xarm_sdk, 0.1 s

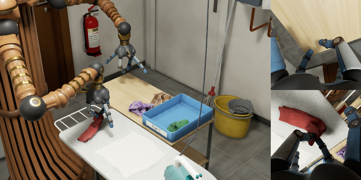R 466 -94 964, -2 2 -100, 53 85 0, 0, tips 0 -12 175, 116 0 177, 1 8 172, -116 0 177. L 417 412 979, 0 0 -100, -15 -99 0, 34, tips 0 27 179, 146 0 157, 0 -27 179, -146 0 158. Base. Camera 1269 -1575 2124, -32 80 -52, 93 36 -2
right.set_servo_cartesian([466.1, -93.7, 964.4, 179.8, -1.8, 148.1])
right.set_gripper_position(1)
right.move_thumb(0.0, -11.7, 175.1)
right.move_index(116.1, 0.0, 176.6)
right.move_middle(1.0, 8.1, 172.3)
right.move_ring(-116.1, 0.0, 176.9)
left.set_servo_cartesian([416.7, 411.9, 979.1, -179.8, 0.1, -8.8])
left.set_gripper_position(148)
left.move_thumb(0.0, 26.7, 178.7)
left.move_index(146.0, 0.0, 157.5)
left.move_middle(-0.3, -26.8, 179.3)
left.move_ring(-145.7, 0.0, 157.7)
base.move(0.0, 0.0, 0.0)

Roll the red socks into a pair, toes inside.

right.set_servo_cartesian([466.6, -93.8, 965.8, 179.2, -1.9, 148.1])
right.set_gripper_position(0)
right.move_thumb(0.0, 3.8, 164.9)
right.move_index(115.9, 0.0, 176.7)
right.move_middle(-0.4, -11.9, 157.9)
right.move_ring(-115.7, 0.0, 177.0)
left.set_servo_cartesian([416.8, 411.9, 979.0, -179.8, 0.1, -8.8])
left.set_gripper_position(149)
left.move_index(146.4, 0.0, 157.4)
left.move_middle(-0.3, -26.7, 179.3)
left.move_ring(-146.0, 0.0, 157.4)
base.move(0.0, 0.1, 0.0)
